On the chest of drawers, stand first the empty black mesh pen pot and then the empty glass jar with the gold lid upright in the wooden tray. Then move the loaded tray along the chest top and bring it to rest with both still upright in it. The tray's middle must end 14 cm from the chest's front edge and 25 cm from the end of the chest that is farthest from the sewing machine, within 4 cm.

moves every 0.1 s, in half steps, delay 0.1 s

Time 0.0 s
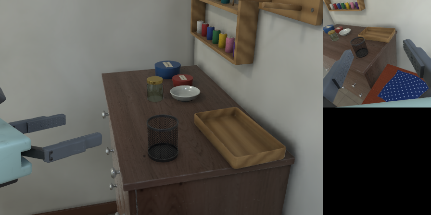C525 R467555355568517572573498432080e416453330

hold
R503504510495496496500
R508510526489488492500
R515520551479478484500
R521530576469468477500
R528536593460458470500
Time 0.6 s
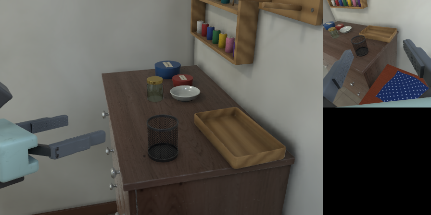C525 R469557360563518575577490437080e419454332

R529542601452454467500
R530544604451450466500
R529546601449450465500
R527546597450448463500
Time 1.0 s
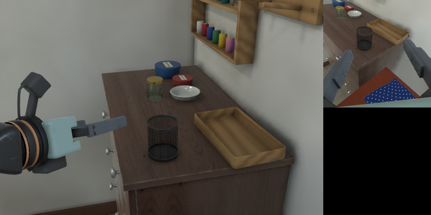C525 R473563376547528583586463464080e426455339

R528544593450448463500
R527542587450448463500
R525542583449450465500
R524540578449450465500
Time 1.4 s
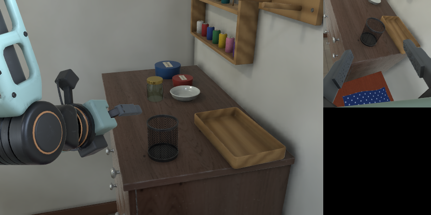C525 R478572392528545585579439506080e431455349

R525540573449450465500
R526538569449450462500
R526538566450450463500
R525536561450450463500e502494561
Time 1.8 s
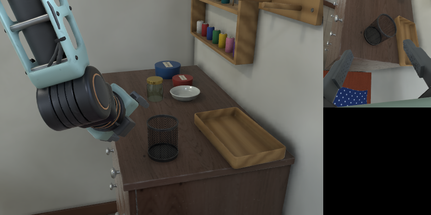C525 R482577402518561577561432539080e433454360

R523534557449448465460e499494562
R523532552447448463500e498494563
R524530548449448462500e497494568
R524528545449450462500
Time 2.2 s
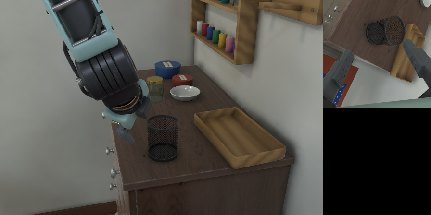C525 R485583411512577562532438571080e433453370

R525526541450450463500
R523524537450450463500
R522522534450450463500
R522518531450450463500
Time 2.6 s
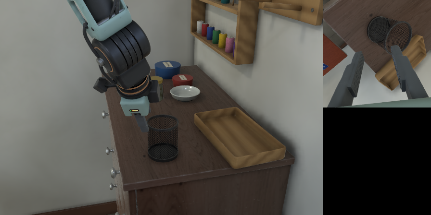C525 R489587418514589543498457590040e432453382

R523516527452452464500
R521512523457456468500
R517510518461462471500
R513506512469470477500
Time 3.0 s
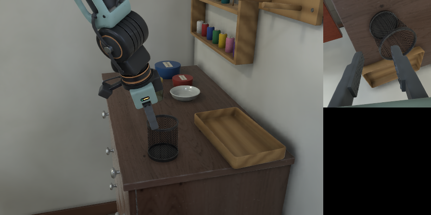C525 R492590422523594525468484593040e429454394

R508504509476478482500
R506502505484486488500
R503500502
hold
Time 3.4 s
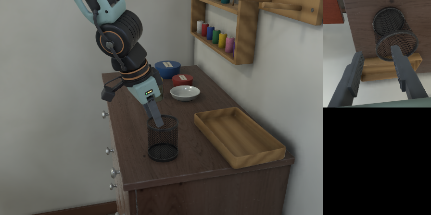C525 R494591424530594516456499590040e427454401

R500500500
hold
R499500502
R502502501
R512510504
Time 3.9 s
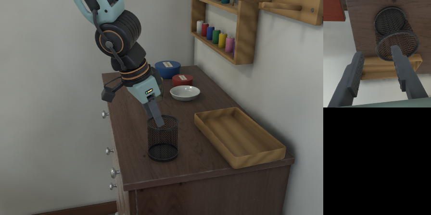C525 R494591424530594515455500589040e427454402

R526524509
R538544513
R542558517500498503500
R538564516
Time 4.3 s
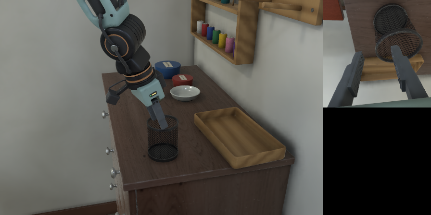C525 R499597426530594515455500589040e433459403

R532562511
R522552511
R515538506
R508522503
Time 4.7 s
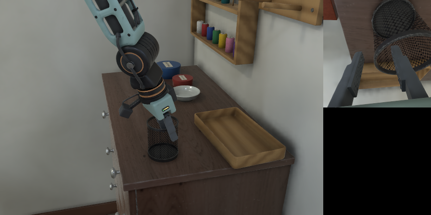C525 R503606428529594515454499589040e440467404

hold
hold
hold
R500500500500500500460
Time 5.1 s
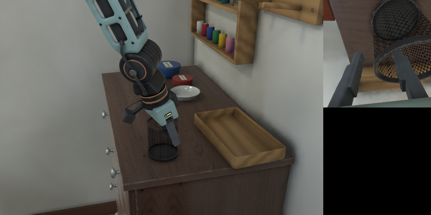C525 R503607428529594516454499589040e441468404

hold
hold
hold
hold
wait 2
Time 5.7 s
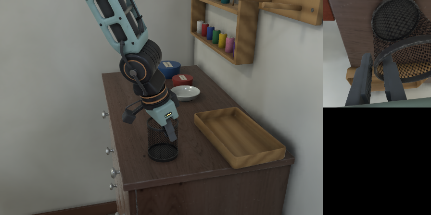C525 R503607428529594516454499589005e441468404

hold
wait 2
R503476502
R511456508
R533434529
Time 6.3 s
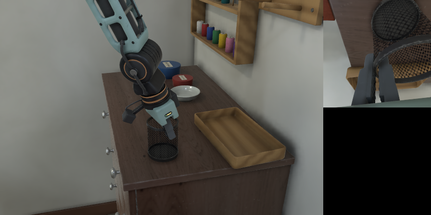C525 R504605428529594515454499589005e440467405

R555426551500498500500
R578434570500496500500
R591448582498496499500
R590462580500496497500
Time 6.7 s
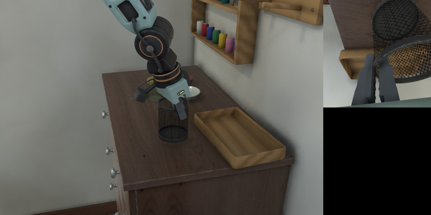C525 R514594437529595516453499588005e435468415

R582472574500496497500
R563478557
R545484541
R527490525
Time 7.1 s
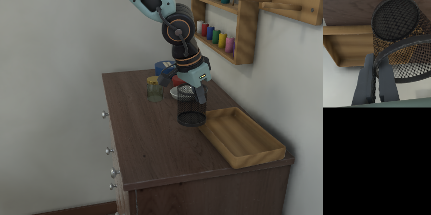C525 R526591448529594516452500587005e436474422

hold
hold
hold
R498498499502500501500
hold
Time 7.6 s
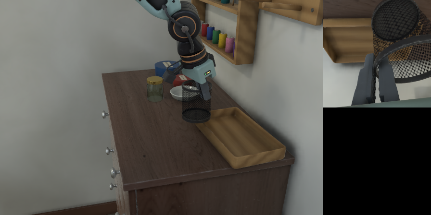C525 R527590449529594516451500587005e437475423

hold
hold
hold
R519500512
R542502524e517540520
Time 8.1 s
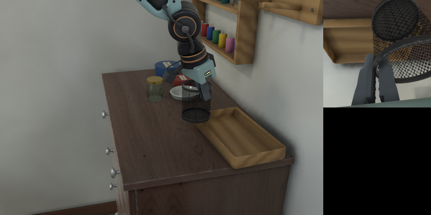C525 R527590449529594517451500587005e437476423

R575506543500498500500
R597512557
R600526560
R593542552
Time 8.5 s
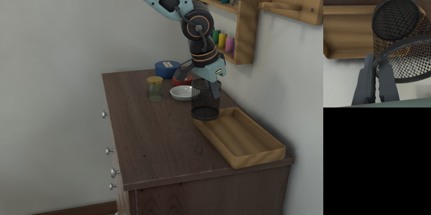C525 R538591456528595516451500587005e443489427

R566558539
R542566524
R522562511
R511550506
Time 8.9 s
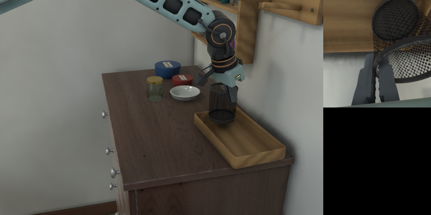C525 R549602462528594516451500587005e450504428

R505532504
hold
hold
hold
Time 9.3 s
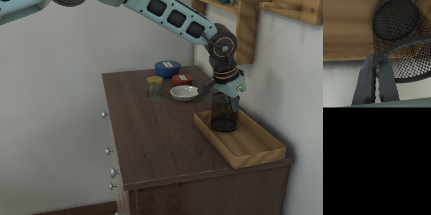C525 R550606463529594517451500587005e451507428

R500502500500500500534
hold
hold
hold
hold
